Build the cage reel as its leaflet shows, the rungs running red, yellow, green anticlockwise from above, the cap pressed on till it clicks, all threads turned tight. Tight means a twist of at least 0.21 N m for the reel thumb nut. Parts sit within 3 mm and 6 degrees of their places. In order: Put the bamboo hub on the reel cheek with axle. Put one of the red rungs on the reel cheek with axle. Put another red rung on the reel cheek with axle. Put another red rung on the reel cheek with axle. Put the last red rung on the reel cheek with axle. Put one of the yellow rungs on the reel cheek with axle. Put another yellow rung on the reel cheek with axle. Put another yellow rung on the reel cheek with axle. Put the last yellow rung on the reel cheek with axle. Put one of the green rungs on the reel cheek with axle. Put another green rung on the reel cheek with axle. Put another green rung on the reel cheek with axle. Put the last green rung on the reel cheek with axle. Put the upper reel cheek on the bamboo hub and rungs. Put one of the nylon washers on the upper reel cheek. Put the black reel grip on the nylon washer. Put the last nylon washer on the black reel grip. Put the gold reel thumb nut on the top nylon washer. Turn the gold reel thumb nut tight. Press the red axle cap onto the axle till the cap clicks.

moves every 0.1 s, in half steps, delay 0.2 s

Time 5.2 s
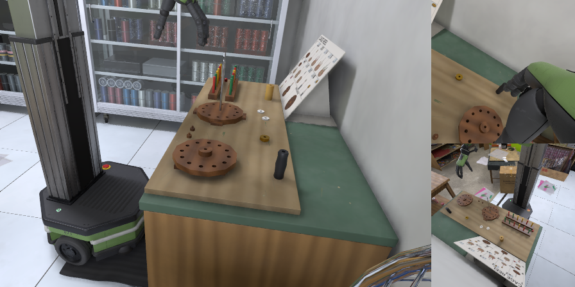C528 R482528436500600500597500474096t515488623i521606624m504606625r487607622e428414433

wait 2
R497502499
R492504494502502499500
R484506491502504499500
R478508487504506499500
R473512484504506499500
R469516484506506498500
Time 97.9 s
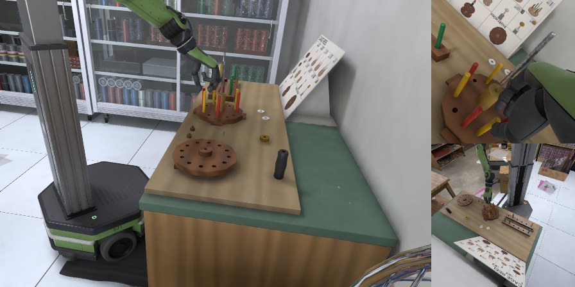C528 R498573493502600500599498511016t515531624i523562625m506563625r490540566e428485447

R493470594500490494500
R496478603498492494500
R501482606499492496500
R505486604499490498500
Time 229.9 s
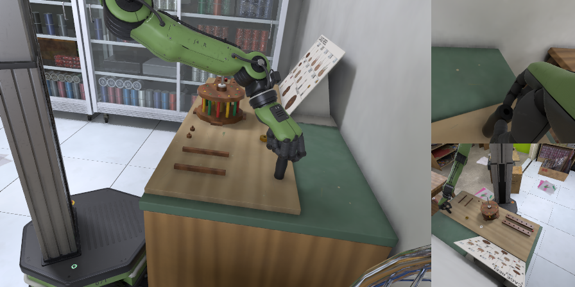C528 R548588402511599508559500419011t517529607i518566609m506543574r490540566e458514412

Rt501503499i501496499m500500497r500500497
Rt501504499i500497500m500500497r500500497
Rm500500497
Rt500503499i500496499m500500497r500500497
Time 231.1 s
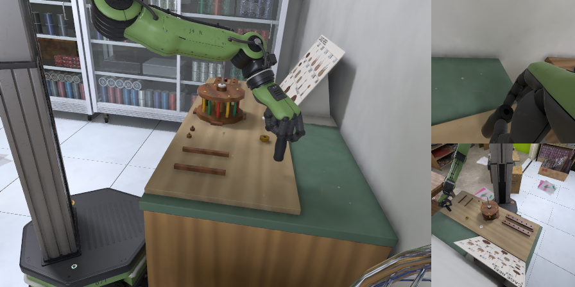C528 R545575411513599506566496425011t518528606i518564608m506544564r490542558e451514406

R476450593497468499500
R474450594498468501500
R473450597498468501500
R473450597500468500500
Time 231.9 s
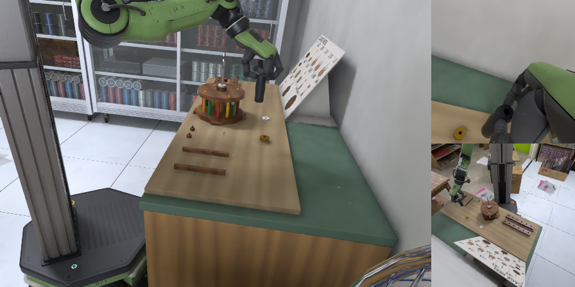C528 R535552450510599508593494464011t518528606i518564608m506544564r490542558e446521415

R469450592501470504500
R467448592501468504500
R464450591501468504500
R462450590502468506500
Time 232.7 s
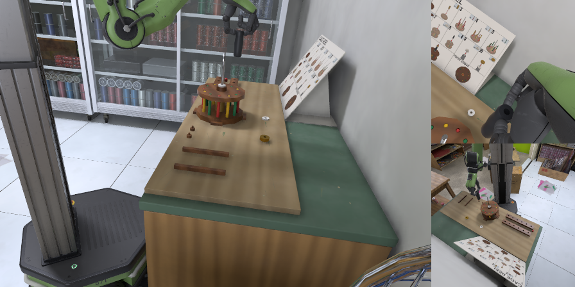C528 R520530487500599512599498510011t518528606i518564608m506544564r490542558e446528450

R475508530503486501500
hold
R497504503
R500502500
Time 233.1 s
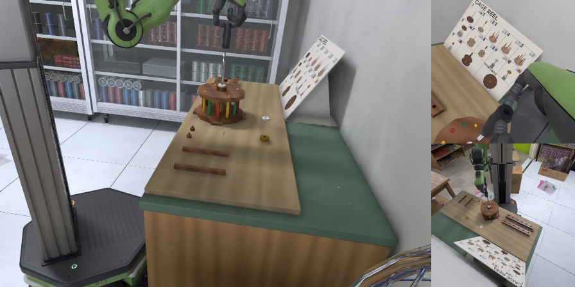C528 R513530497497599513597500524011t518528606i518564608m506544564r490542558e442528457

hold
R498504501500498500500
R498512501499496498500
R497520499499496496500
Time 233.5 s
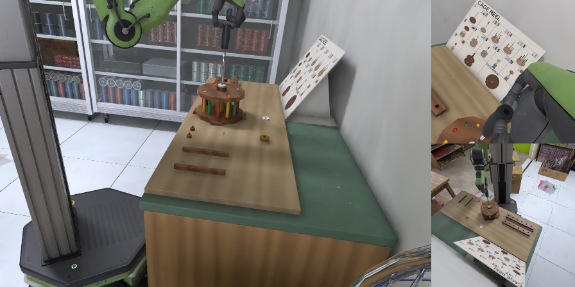C528 R513530497497599514597500524011t518528606i518564608m506544564r490542558e441529457

R500524500
R500520500
hold
hold
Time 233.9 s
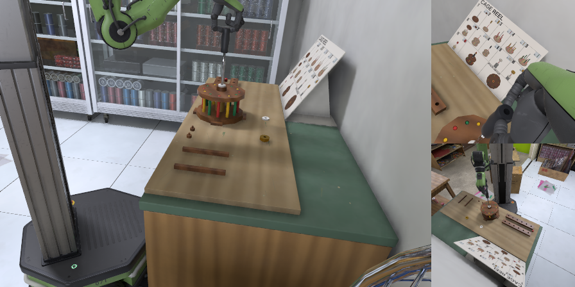C528 R513534497498599513596498527011t518528606i518564608m506544564r490542558e439529455

hold
hold
hold
R500498500
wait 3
R500522500
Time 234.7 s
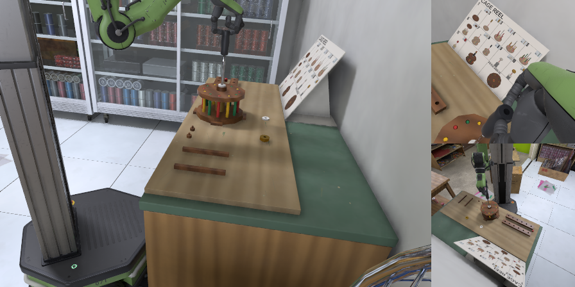C528 R513535497498599513596498527011t518528606i518564608m506544564r490542558e438529455

R500546500
R499562498
R500566500
R500570500
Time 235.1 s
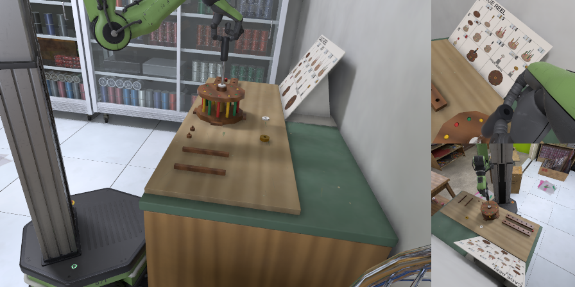C528 R513543497498599513596498527011t518528606i518564608m506544564r490542558e434530453

R500568500
R499558498
R497546499
R498526501
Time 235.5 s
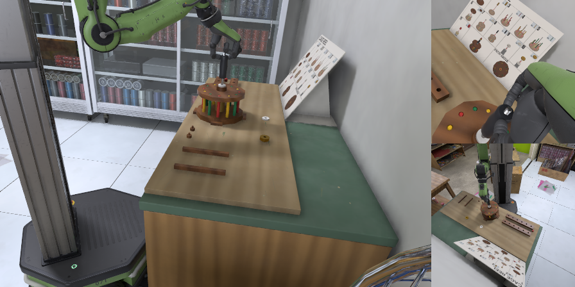C528 R513557497498599513596499527011t518528606i518564608m506544564r490542558e429531451

Rt498501499i501494497
hold
hold
Rt500501499i501496498
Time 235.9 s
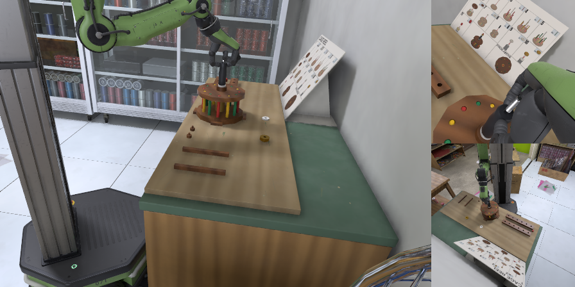C528 R513560497498599513596498527011t517528606i518564608m506544564r490542558e427531450

Rt500501500i500499500
Rt500499500i500501500
Rt500498500i500502500
Rt500496501i500503500
Rt499495501i499504500
Rt499495500i499506500m500499504r500499504
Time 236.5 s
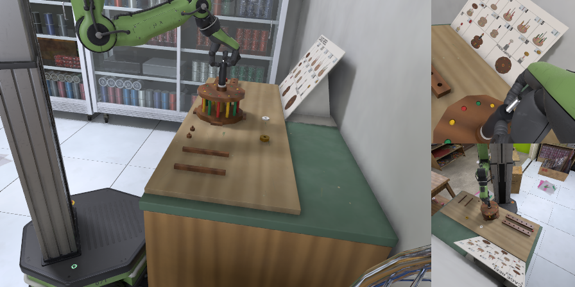C528 R513560497498599513596498527014t517526606i518566608m506544564r490542558e427531450

Rm500500506r500499505
Rt500499499m500500506r500499506
Rm500500506r500499505
hold
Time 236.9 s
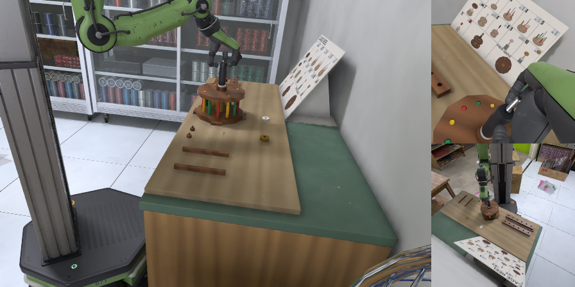C528 R513560497498599513596498527022t516521607i517572608m506544569r490541562e427531450

hold
R500482500m500500501
R500464500
R502456499
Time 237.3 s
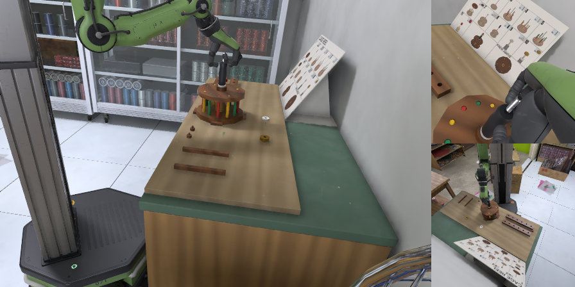C528 R513560497498599513596499527022t517521606i517573608m506544573r490540566e428531450

R502456499
R500454500
R501456496
R507460472498510501500
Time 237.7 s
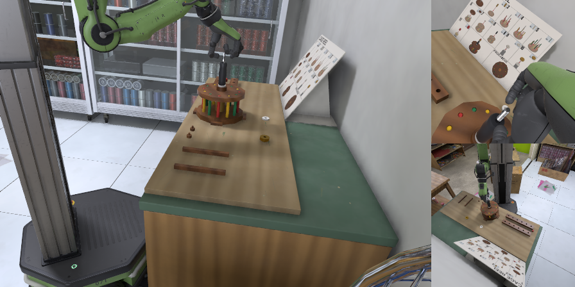C528 R513551497498599513596498526022t517521606i517573608m506544574r490540566e431531451

R513470442497522499500
R519486421497530499500
R521500410497532499500
R522510405497534497500
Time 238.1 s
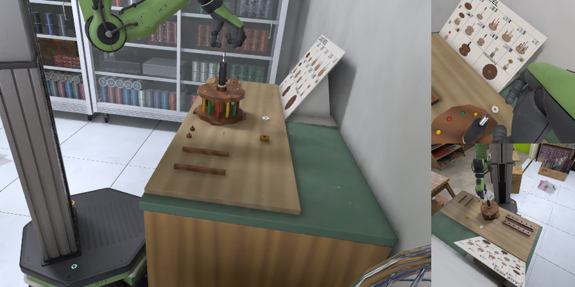C528 R515543488500599512599498516022t517521606i517573608m506544574r490540566e435530442

R523516405497534497500
R526522406495534498500
R528526405496534499500
R530530405497534499500
